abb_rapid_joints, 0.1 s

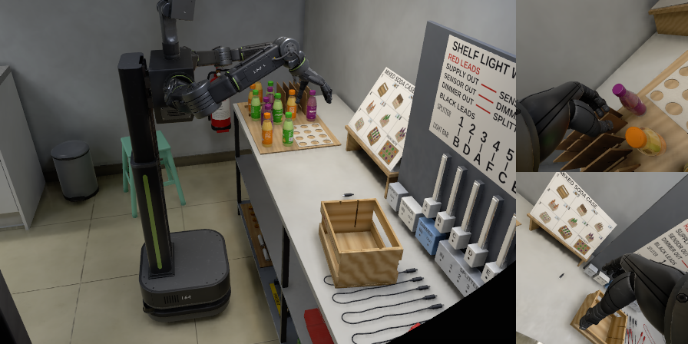R joints 153 72 -127 90 98 -78 15, 500 -441 1252, 0 0 -100, 100 -1 0, 81, tips 13 -10 103, 18 89 104, 3 90 105, -11 90 102, -24 88 86. L joints 70 48 -58 67 62 -64 15, 672 370 1012, 0 0 -100, -100 0 0, 14, tips 12 -26 105, 20 -53 105, 5 -53 105, -8 -34 56, -18 -33 50. Torso joints 750. Base. Camera 97 -1740 1806, 14 84 -52, 99 -17 -1
T_ROB_R: MoveAbsJ [153.3,72.5,-127.4,89.9,97.7,-77.9,14.5], vmax, fine, tool0;
T_ROB_R: g_MoveTo 80.6;
T_ROB_R: Set_thumb [12.6,-10.4,103.3];
T_ROB_R: Set_index [17.7,89.0,104.3];
T_ROB_R: Set_middle [3.3,89.6,105.3];
T_ROB_R: Set_ring [-10.5,89.9,102.2];
T_ROB_R: Set_little [-23.6,87.9,85.8];
T_ROB_L: MoveAbsJ [70.1,48.4,-57.8,67.5,62.1,-64.0,14.9], vmax, fine, tool0;
T_ROB_L: g_MoveTo 14.1;
T_ROB_L: Set_thumb [12.4,-26.0,104.6];
T_ROB_L: Set_index [20.1,-52.7,105.0];
T_ROB_L: Set_middle [5.3,-52.7,105.4];
T_ROB_L: Set_ring [-8.3,-33.6,55.7];
T_ROB_L: Set_little [-18.0,-32.8,50.2];
Set_torso [750.2];
Set_base [0.0,0.0,0.0];

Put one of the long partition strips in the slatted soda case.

T_ROB_R: MoveAbsJ [153.4,72.7,-127.4,89.9,97.6,-78.0,14.4], vmax, fine, tool0;
T_ROB_L: MoveAbsJ [70.1,48.5,-57.8,67.8,62.0,-64.1,15.1], vmax, fine, tool0;
T_ROB_L: g_MoveTo 14.6;
T_ROB_L: Set_thumb [12.3,-25.5,103.9];
T_ROB_L: Set_index [20.1,-52.9,105.1];
T_ROB_L: Set_middle [5.3,-52.9,105.2];
T_ROB_L: Set_ring [-8.3,-34.0,55.4];
T_ROB_L: Set_little [-17.4,-32.9,49.4];
Set_base [20.4,42.7,0.7];
